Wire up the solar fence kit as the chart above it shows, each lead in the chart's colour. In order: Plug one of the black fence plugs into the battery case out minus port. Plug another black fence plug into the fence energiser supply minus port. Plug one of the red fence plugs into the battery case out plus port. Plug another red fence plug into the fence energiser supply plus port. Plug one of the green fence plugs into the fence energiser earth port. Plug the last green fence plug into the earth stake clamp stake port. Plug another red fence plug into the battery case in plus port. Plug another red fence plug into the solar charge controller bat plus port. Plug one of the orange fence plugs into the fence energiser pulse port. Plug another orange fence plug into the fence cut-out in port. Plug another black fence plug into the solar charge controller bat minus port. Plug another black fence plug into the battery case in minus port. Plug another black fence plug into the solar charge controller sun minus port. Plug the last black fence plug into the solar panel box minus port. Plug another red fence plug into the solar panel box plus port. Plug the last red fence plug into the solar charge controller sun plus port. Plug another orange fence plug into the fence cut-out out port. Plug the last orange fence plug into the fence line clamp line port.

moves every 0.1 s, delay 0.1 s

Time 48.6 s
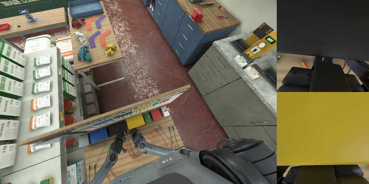C569 R484753241473592528593517532026e569651208 L461753233503592539593483532011e427642152

hold
R501499501 L500498500
R503493498 L500492497
R507486496500501499500 L502486494500501500500
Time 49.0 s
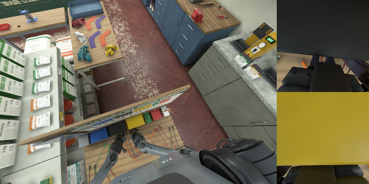C569 R485752241473592528593517532026e570651207 L461752233503592539593483532026e426642151

R517479495500504499500 L511480493499505502500e491494494
R528477496501508498500 L522477496499509503500
R539483500501512496500 L532482502499512503500
R543489502501515495500 L538490506499515504500
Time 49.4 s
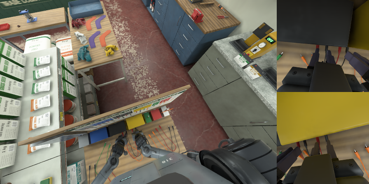C569 R496743240480593531597514521026e580648202 L470743231505593537597487521026e424641150

R545496504501516495500 L540497509500516505500
R545501504501516495500e514495492 L539502508500516505500
R545505504501516495500e512495494 L538505507500516504500
R544508503501516495500e509495493 L538508508500515504500
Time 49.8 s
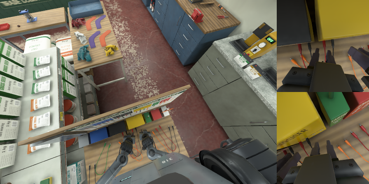C569 R519743241497593536600506494026e587646197 L489744235508593536600494493026e431646158

R542511503500515495500e507496494 L536510507500514504500
R539511502499513496500e506497495 L532510507500513504500
R528508502500510497500e504498497 L523508505500510503500
R517506501500506498500 L515505503501506502500
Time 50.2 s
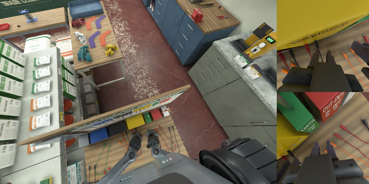C569 R534747242508593535597500476026e590644195 L502747238509593535597500476026e439650167

R507503500500503499500 L506503501500503501500
hold
hold
hold
